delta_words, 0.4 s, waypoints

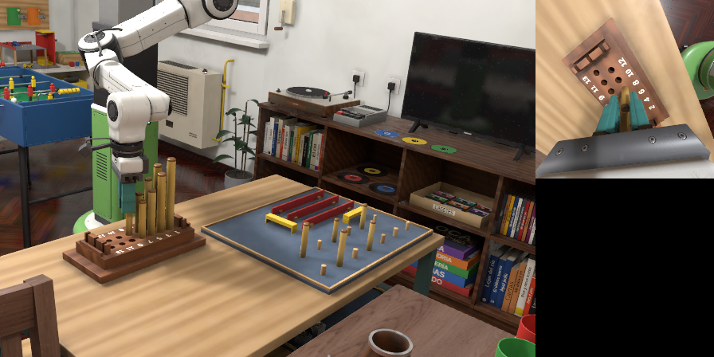R -278 538 1258, 0 100 0, -43 0 90, 21. Base. Camera 658, 3 33 94, 100 -8 0

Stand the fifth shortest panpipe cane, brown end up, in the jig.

R right 2 up 24 near 1 tipaway 0
